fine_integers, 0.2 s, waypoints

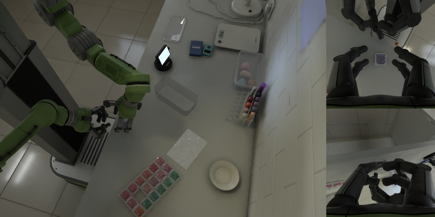R 255 -40 34, 58 34 -74, -19 94 29, 0, tips 0 0 146, 18 11 108, -18 11 108, -18 -11 108. L 307 -16 49, -36 -17 -92, -41 91 0, 60, tips 18 38 147, 18 -38 147, -18 -38 147, -18 38 147. Camera 613 -378 904, -16 47 -87, 96 27 -3
25533,-3986,3367,-1161,24469,4464,0,-1,23,14641,1842,1147,10849,-1842,1098,10844,-1842,-1097,10842,30718,-1623,4915,5764,-26759,1225,5988,1842,3821,14651,1842,-3767,14682,-1842,-3764,14681,-1842,3765,14682

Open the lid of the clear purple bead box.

27681,-2765,1967,-2552,23227,3154,0,41,33,14641,1842,1181,10846,-1842,1158,10900,-1842,-1156,10898,30854,-1377,2515,5906,-26679,1354,6008,1842,3853,14679,1842,-3799,14685,-1842,-3798,14685,-1842,3799,14685
